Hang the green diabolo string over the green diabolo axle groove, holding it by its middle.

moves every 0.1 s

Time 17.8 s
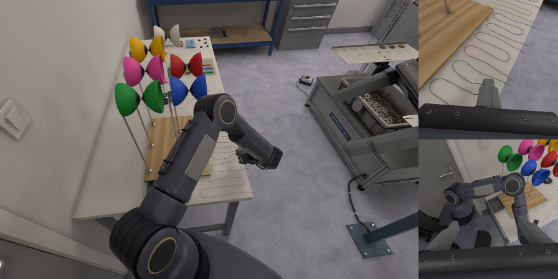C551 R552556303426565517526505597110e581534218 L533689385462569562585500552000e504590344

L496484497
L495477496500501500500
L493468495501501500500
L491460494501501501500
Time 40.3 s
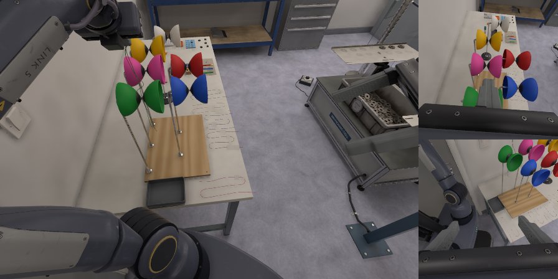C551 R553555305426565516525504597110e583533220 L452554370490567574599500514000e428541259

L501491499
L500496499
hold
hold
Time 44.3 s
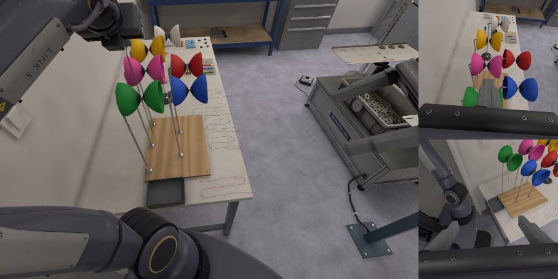C551 R553555305426565516525504597110e583533220 L452555370490567574599500514000e428541259

L500508499
L500508498
L500508498
L500508499499500500500
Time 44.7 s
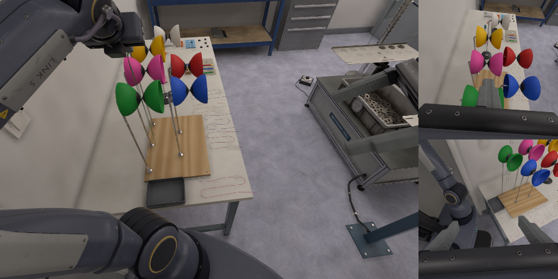C551 R553555305426565516525504597110e583533220 L452559370490567574599500514000e428541258

L500509499
L500508499
L500508499500501500500
L500508498
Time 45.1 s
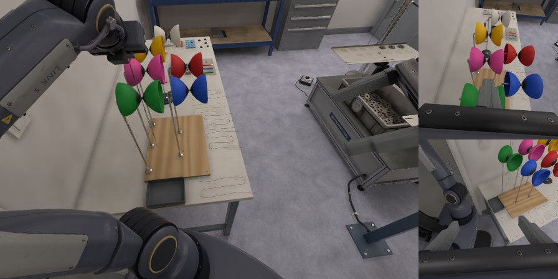C551 R553555305426565516525504597110e583533220 L452563370490568573599500513000e428541257

L500508498
L500508499499500500500
L500508499
L500509499
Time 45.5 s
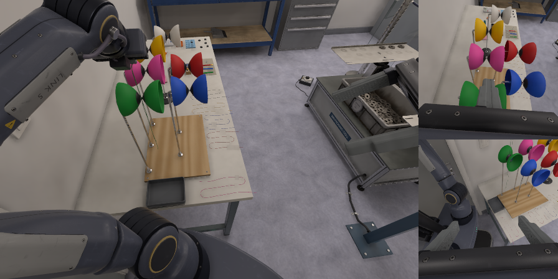C551 R553555305426565516525504597110e583533220 L452566370491568572599500513000e428541257

L499509499
L499508499499501500500
L500508499
L501508499
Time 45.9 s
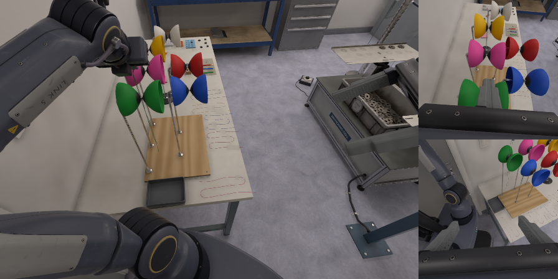C551 R553555305426565516525504597110e583533220 L452571370491569572599500512000e427542256

L500508498
L500508498
L500508499499500500500
L500508499
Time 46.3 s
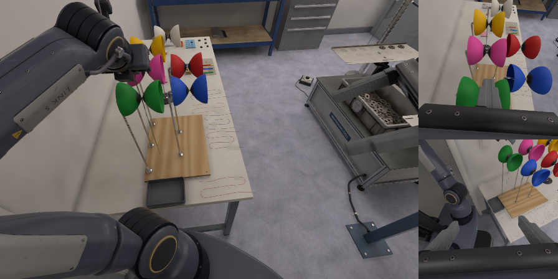C551 R553555305426565516525504597110e583533220 L452574370491569571599500512000e427542256

L500509499
L499509499500501499500
L499508499
L499508499e503498498
